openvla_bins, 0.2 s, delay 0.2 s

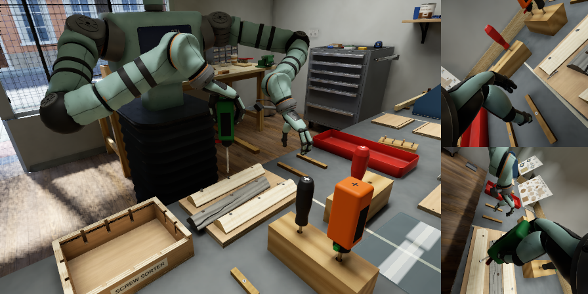R 14 -71 670, 4 86 51, 100 -6 2, 36, tips 22 16 104, 16 64 105, 3 64 105. L 229 2 801, 4 90 43, -60 -32 73, 58, tips 13 -4 105, 18 -75 106, 3 -75 106. Base. Camera 1251, -5 -90 -43

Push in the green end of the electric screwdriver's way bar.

128 128 128 128 128 128 65 128 128 128 128 128 128 128 128 128 128 128 128 128 128 128 186 128 128 128 128 128 128 128 128 128 128 128 128
